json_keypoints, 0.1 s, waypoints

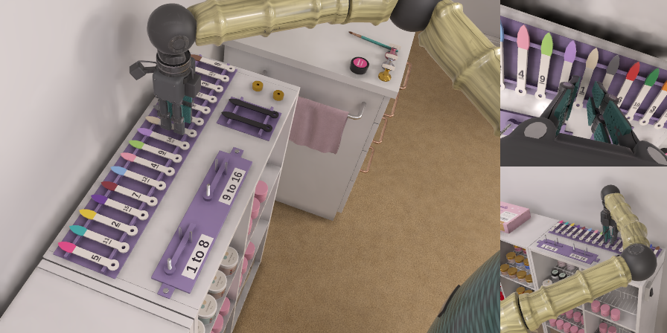R 823 -3 41, 0 0 -100, 32 -95 0, 24. Camera 289 515 862, 33 -51 -79, -77 -63 9
{"arm": {"points": [823.5, -2.8, 160.9, 815.8, 17.7, 40.8, 830.1, -24.3, 40.9]}}

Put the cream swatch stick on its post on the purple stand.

{"arm": {"points": [823.9, -3.4, 156.2, 816.4, 18.1, 36.3, 830.4, -24.1, 36.1]}}
